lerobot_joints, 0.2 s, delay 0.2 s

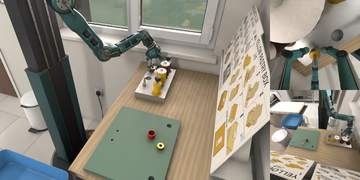R joints -58 23 82 -20 -71 -149, 373 395 70, 0 0 -100, -89 -46 0, 38, tips 0 -27 152, 24 14 152, -24 14 152. Torso joints 780. Base. Camera 793 -720 810, -35 71 -61, 90 44 -1
{"j1.pos": -57.7, "j2.pos": 23.5, "j3.pos": 82.0, "j4.pos": -20.1, "j5.pos": -70.7, "j6.pos": -149.2, "grip.pos": 26, "thumb_x.pos": 0.0, "thumb_y.pos": -27.4, "thumb_z.pos": 152.0, "index_x.pos": 23.9, "index_y.pos": 13.8, "index_z.pos": 152.3, "middle_x.pos": -23.8, "middle_y.pos": 13.7, "middle_z.pos": 152.4, "t1.pos": 779.8, "forward.pos": 0.0, "left.pos": 0.0, "turn_left.pos": 0.0}

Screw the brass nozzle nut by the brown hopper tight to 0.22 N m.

{"j1.pos": -58.1, "j2.pos": 23.8, "j3.pos": 81.6, "j4.pos": -21.5, "j5.pos": -71.5, "j6.pos": -146.9, "grip.pos": 19, "thumb_x.pos": 0.0, "thumb_y.pos": -21.2, "thumb_z.pos": 152.0, "index_x.pos": 17.7, "index_y.pos": 10.5, "index_z.pos": 152.4, "middle_x.pos": -19.8, "middle_y.pos": 11.7, "middle_z.pos": 152.4, "t1.pos": 779.7, "forward.pos": 0.0, "left.pos": 0.0, "turn_left.pos": 0.0}
